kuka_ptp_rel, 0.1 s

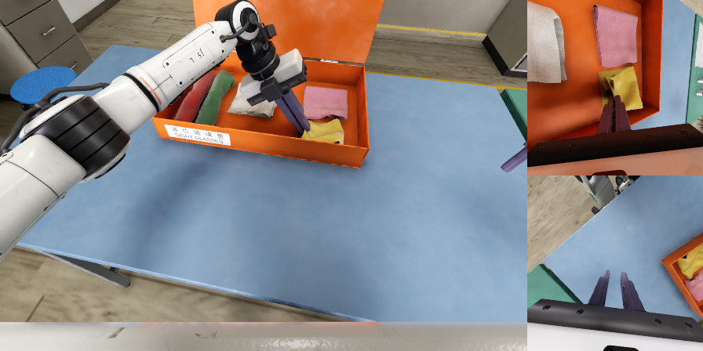R joints 143 77 -122 121 -71 102 -80, 335 -356 197, 0 0 -100, 84 55 0, 26. L joints 73 -1 -61 45 -95 79 32, 574 -95 51, -6 -54 -84, -9 -84 54, 3. Torso joints 304. Base. Head 0 55. Camera 142 0 462, 57 0 -82, 0 -100 0

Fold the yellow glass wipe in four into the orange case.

L: PTP_REL {A1 0.06, A2 -0.55, A3 -0.31, A4 -1.01, A5 -0.25, A6 -0.30, A7 -0.47}
L: GRIP(3.4)
